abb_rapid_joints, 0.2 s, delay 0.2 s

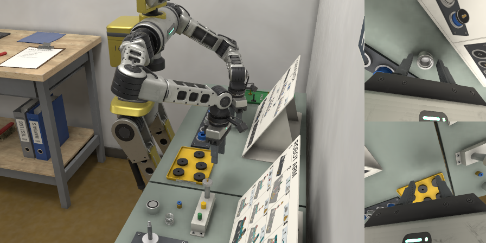R joints 102 80 -121 115 -97 72 -131, 351 -371 92, 0 0 -100, -23 -97 0, 52. L joints 58 13 -83 94 59 -91 106, 374 -9 23, 0 -1 -100, 46 -89 1, 60. Torso joints 435. Base. Camera 476 -1458 821, -19 85 -48, 98 21 -1
T_ROB_R: MoveAbsJ [102.4,80.4,-121.4,115.4,-96.6,71.8,-131.4], vmax, fine, tool0;
T_ROB_R: g_MoveTo 51.8;
T_ROB_L: MoveAbsJ [57.8,13.3,-82.6,94.4,58.9,-91.1,105.7], vmax, fine, tool0;
T_ROB_L: g_MoveTo 60.4;
Set_torso [435.0];
Set_base [0.0,0.0,0.0];

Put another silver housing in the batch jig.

T_ROB_L: g_MoveTo 0.0;
